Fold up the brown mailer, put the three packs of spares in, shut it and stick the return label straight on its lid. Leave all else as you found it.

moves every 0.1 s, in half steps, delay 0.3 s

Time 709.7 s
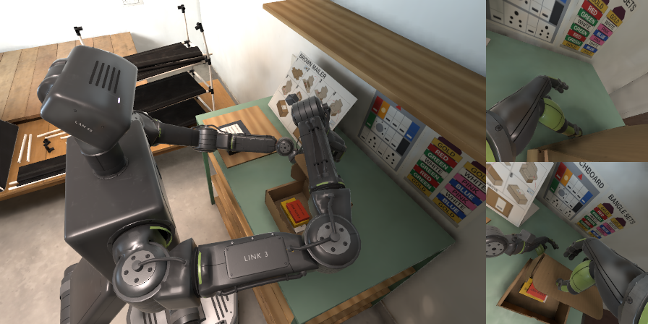C547 R554644383491599496593510536046t515519624i523580625m506581625r490540565l479540558e536610301 L575691392529544415410484461090t515506624i524400626m506401626r490460566l479461560e463666430

R463546486502500501500t500486501e502522488
R466548489503500499500t500492500
R470550490502500494500
R475550492503500491500t501507500i500497500m500497500l500500499
R480546491507500479500t501512500r500501498l500500498
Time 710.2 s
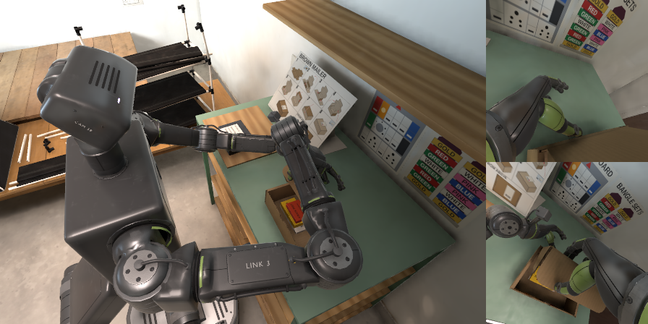C547 R543655379491600497593510536062t515506625i524583625m506583625r490540566l479540560e537615297 L575691392529544415410484461090t515506624i524400626m506401626r490460566l479461560e463666430

R482540492512500470500t501513500
R480534491514500465500i500497500r500501498l501500498
R479532493514500463500t500509500i500496500m500497500
R479528493514500463500m500496500e497524509
R479526493514500463500e497522514
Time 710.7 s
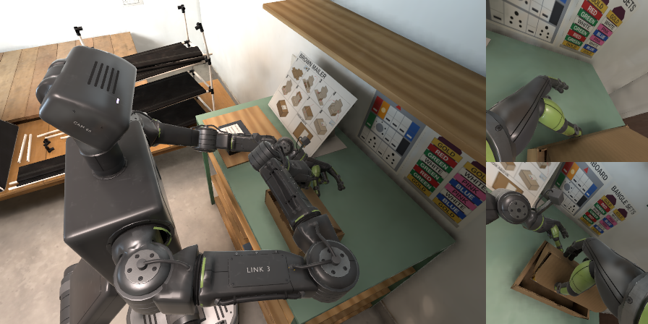C547 R538666377509600504593490536058t515508624i524581625m506581625r490541563l478540558e537622294 L575691392529544415410484461090t515506624i524400626m506401626r490460566l479461560e463666430

R477526492514500463500t500508500i500496500m500496500
R477526492513500466500i500496500m500496499
R486514497508500477500i500495500r500500499
R494504500m500495499
Rt500507499i499495499m500495499
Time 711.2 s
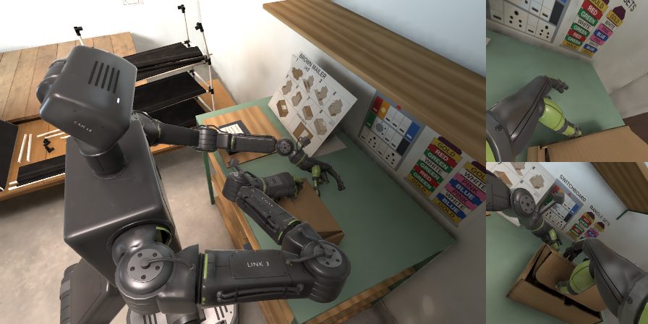C547 R533674375544588517583453532052t515512625i524579625m506579625r490541563l479540557e536631298 L575691392529544415410484461090t515506624i524400626m506401626r490460566l479461560e463666430

hold
R498500499499500502500t500505500i500496500m500497500
R498504499496500513500t500501500i500499500m500499500
R499510497489500526500t500498500i500502500m500501500
R501512498487500532500t500498500i500503500m500502500e504490482
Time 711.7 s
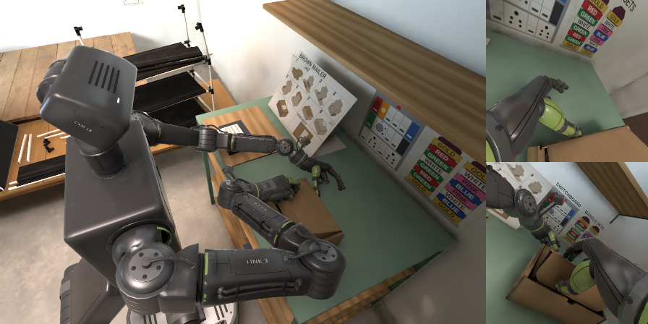C547 R533675375547587518581450531049t514513624i523578625m506577625r490541562l479540557e535632299 L575691392529544415410484461090t515506624i524400626m506401626r490460566l479461560e463666430

R503514499487500534500e503488484
R502512501487500534500e503492486
R502510501487500534500t500501500e502494488
R500510500489500534500e501496490 L498498499
R500510500489500534500e501498492
